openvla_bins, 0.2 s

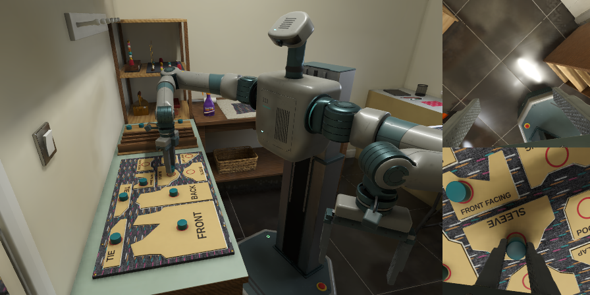R -231 94 1253, 1 90 44, 31 -42 85, 33. L 299 264 608, 1 90 44, -92 -17 36, 128. Base. Camera 679, -1 -90 -44

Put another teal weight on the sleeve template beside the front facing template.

128 132 130 128 128 128 0 128 128 128 128 128 128 255 128 128 128
